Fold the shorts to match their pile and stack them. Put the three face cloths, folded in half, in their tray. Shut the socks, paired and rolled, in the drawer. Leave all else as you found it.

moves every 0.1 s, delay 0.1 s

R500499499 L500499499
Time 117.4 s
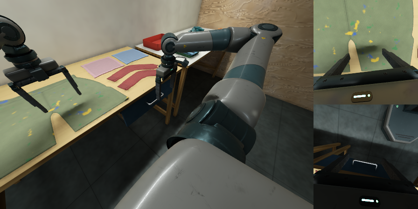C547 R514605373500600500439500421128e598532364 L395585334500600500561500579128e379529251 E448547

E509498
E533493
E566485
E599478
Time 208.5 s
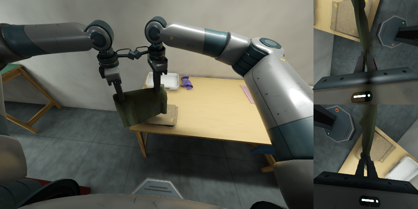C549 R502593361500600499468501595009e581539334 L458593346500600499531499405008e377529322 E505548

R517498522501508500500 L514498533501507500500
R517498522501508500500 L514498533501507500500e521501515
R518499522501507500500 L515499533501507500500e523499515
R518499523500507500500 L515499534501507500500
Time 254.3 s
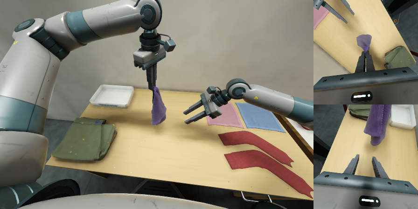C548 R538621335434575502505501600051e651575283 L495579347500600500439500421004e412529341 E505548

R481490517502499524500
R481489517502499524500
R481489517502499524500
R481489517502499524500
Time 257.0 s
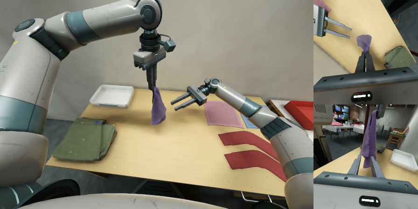C548 R523615349413526457456501590036e623598304 L495580347500600500439500421004e412529340 E505548

R494498504499477502500
R495498504499477502500
R495498504499477502500
R496497504499477502500e438482538
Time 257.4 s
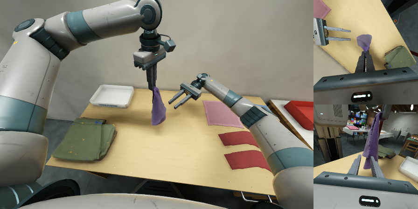C548 R522615351427523436434501575036e606595317 L495580346500600500439500421004e412529340 E505548

R496498503499478502500e440471538
R494499498500483501500e456471528
R490501490e479482515
R486502483
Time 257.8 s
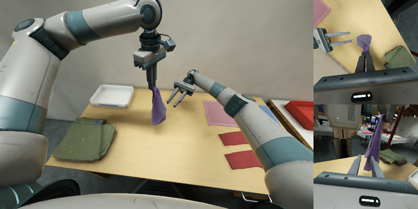C549 R520614351441521422420500560036e592587326 L495579346500600500439500421004e413528340 E505548

R484504478500499500500
R483504477
R482505477
R485504482
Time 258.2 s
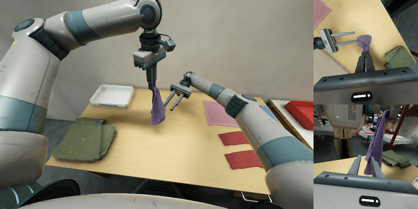C548 R514616345442521421419500559036e595589324 L495579346500600500439500421004e412528340 E505548

R491502488
hold
hold
hold
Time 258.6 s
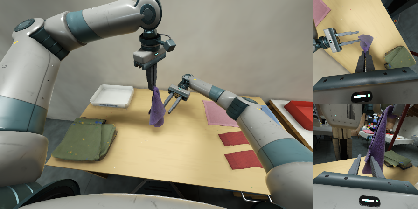C548 R512617342442521421419500559036e596591323 L495579346500600500439500421004e412528340 E505548

hold
hold
hold
hold
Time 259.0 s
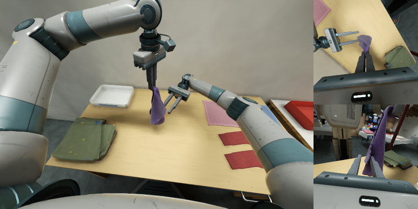C548 R512617342442521421419500559036e596591323 L495579346500600500439500421004e412528340 E505548

hold
hold
hold
hold
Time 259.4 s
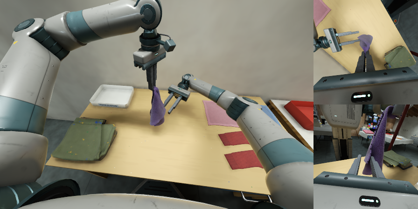C548 R512617342442521421419500559036e596591323 L495579346500600500439500421004e412528340 E505548

hold
hold
hold
hold
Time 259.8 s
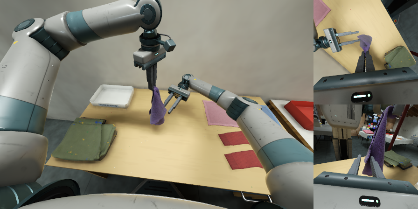C548 R512617342442521421419500559036e596591323 L495579346500600500439500421004e412528340 E505548

hold
hold
hold
hold
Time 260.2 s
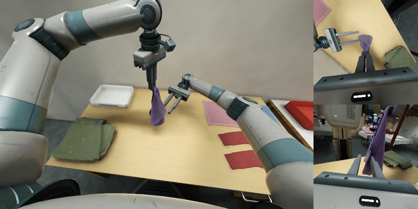C548 R512617342442521421419500559036e596591323 L495579346500600500439500421004e412528340 E505548

hold
hold
hold
hold
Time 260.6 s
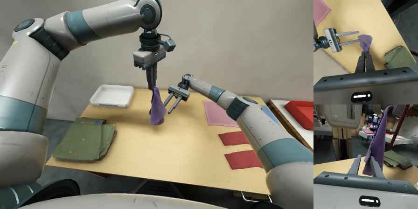C548 R512617342442521421419500559036e596591323 L495579346500600500439500421004e412528340 E505548

hold
hold
hold
hold
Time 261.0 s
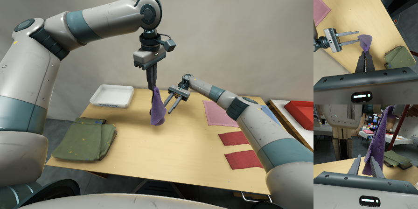C548 R512617342442521421419500559036e596591323 L495579346500600500439500421004e412528340 E505548

hold
R497500496500500500489
R493501493500500500464
R493502493
hold
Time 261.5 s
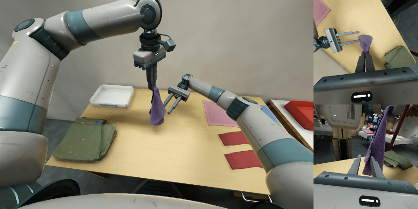C548 R511617341442521421419500559036e596592323 L495579346500600500439500421004e412528340 E505548

hold
hold
hold
hold
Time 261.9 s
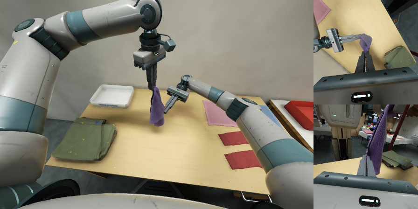C548 R510617340442521421419500559003e596592323 L495579346500600500439500421004e412528340 E505548

hold
hold
hold
hold
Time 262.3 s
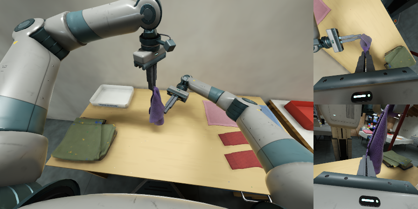C548 R510617340442521421419500559003e596592323 L495579346500600500439500421004e412528340 E505548

hold
hold
hold
hold
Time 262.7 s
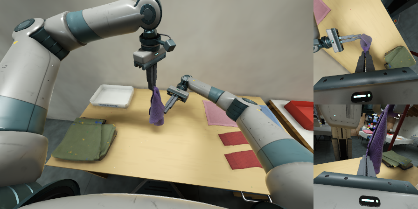C548 R510617340442521421419500559003e596592323 L495579346500600500439500421004e412528340 E505548

hold
hold
hold
hold
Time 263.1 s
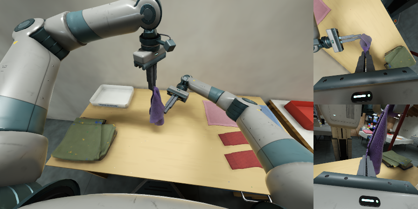C548 R510617340442521421419500559003e596592323 L495579346500600500439500421004e412528340 E505548

hold
R501498499501501499500 L500499499500499500500
R503495502503504495500 L499501502501495500500
R507492505505508491500 L499503505501490500500
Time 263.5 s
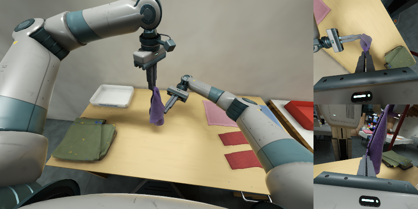C548 R510617340442521422420500560003e597591322 L495579346500600500440500420004e412528340 E505548

R509490508506511487500 L498505508500486500500
R511489509506512486500 L498505509500485500500
R511489509506512485500 L498506510500484500500
R511489510506513485500e526471496 L498506509501483500500
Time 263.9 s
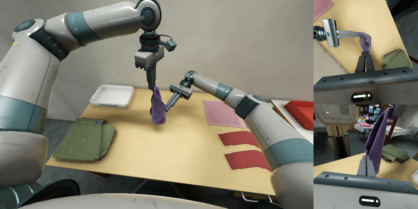C548 R513614343437535430428506569003e607584321 L494581349500600500452500412004e411529340 E505548

R511489510506513485500e525471495 L498506509501483500500
R512488510507513486500e523470496 L498505509501483500500
R512488510507512486500 L498505509500483499500e500501500
R512488510507512486500 L498505510500483499500e500501500
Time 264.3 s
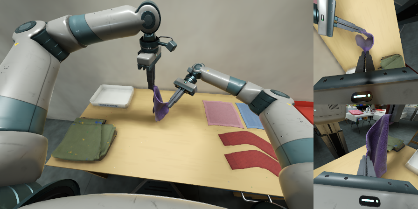C548 R517611347435550443440512579003e615574319 L494583353500600500470500405004e411530340 E505548

R512488510506513485500 L497505510500483500500e499501500
R512488510506513485500 L497505509501483500500e499501500
R513488510507513485500 L497505509501483500500
R513488510507512486500 L498505509501483500500
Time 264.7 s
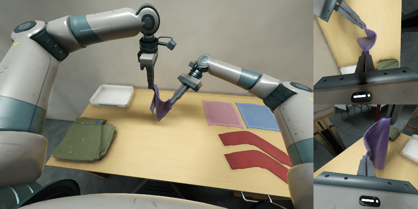C548 R521608351438565456454515588003e621564317 L493585356500600500489500401004e410530340 E505548

R513488510507512485500 L498506509500483500500
R513488511506512485500 L498506509500483499500
R514487511506512485500 L497506510500483499500
R514487510507512486500 L497505510500483500500
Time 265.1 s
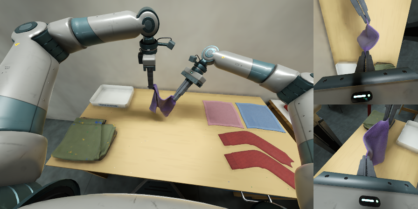C548 R525604354445578470469515594003e624554316 L492588360500600500508500400004e410531340 E505548

R514487510507512486500 L497505510500483500500
R515487510507513485500 L498505509501483500500
R515487510507513485500 L498505509501484500500
R515486510507513485500 L498505509501484500500
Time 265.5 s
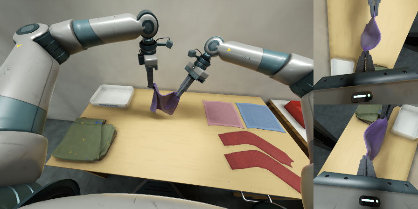C548 R530600358455588483485511598003e625544314 L491590363500600500527500404004e410532340 E505548

R515486509507512485500 L497505509500483500500
R515486510507512485500 L498506509500483500500
R515486509506512485500 L498506509500483500500
R514487509506512486500 L498506509500484500500
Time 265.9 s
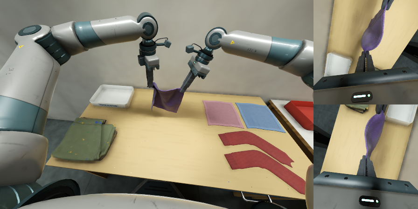C548 R536596362469595495500505600003e624535314 L491592367500600500545500411004e411533341 E505548

R510490506505509490500 L498503506501488500500
L498501503
hold
hold
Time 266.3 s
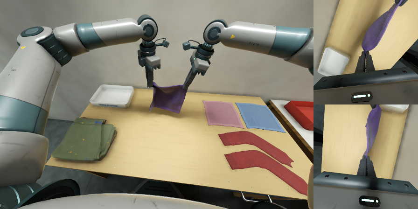C548 R539593364480598503510499600003e623530314 L491593369500600501555501417004e411533341 E505548

hold
hold
hold
hold
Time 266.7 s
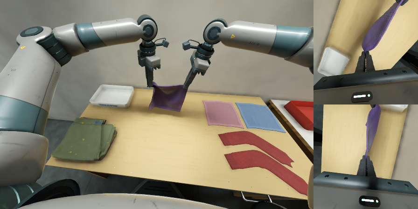C548 R539593364480598503510499600003e623530314 L490593369500600501556501417004e410533341 E505548

hold
hold
hold
hold
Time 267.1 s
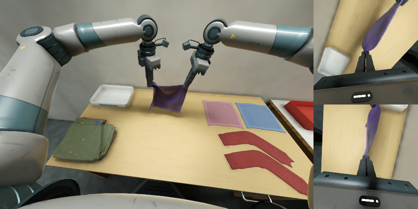C548 R539593364480598503510499600003e623530314 L490593369500600501555501417004e411533341 E505548

hold
hold
hold
hold
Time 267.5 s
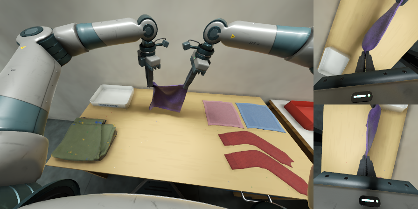C548 R539593364480598503510499600003e623530314 L490593369500600501555501417004e410533341 E505548

hold
hold
hold
hold
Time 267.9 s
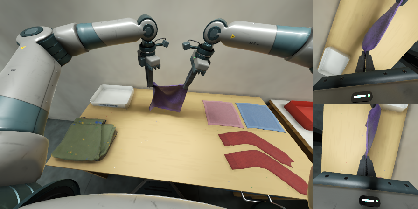C548 R539593364480598503510499600003e623530314 L490593369500600501555501417004e411533341 E505548

hold
hold
hold
hold
